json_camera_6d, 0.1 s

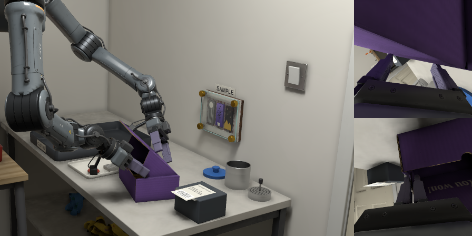R -107 168 1565, 73 53 42, -32 -27 91, 10. L -48 125 1709, 23 82 -52, 31 45 84, 90. Base. Camera 654, 5 -97 -25
{"right": {"position": [-0.107, 0.168, 1.565], "rotation": [-0.599, 0.800, 0.030, -0.319, -0.272, 0.908], "gripper": 0.010}, "left": {"position": [-0.048, 0.125, 1.709], "rotation": [-0.924, 0.351, 0.152, 0.307, 0.445, 0.841], "gripper": 0.090}, "base": [0.000, 0.000, 0.000]}

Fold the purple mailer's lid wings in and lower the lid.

{"right": {"position": [-0.107, 0.168, 1.565], "rotation": [-0.603, 0.797, 0.029, -0.317, -0.274, 0.908], "gripper": 0.020}, "left": {"position": [-0.049, 0.126, 1.709], "rotation": [-0.924, 0.351, 0.152, 0.307, 0.444, 0.842], "gripper": 0.090}, "base": [0.000, 0.000, 0.000]}
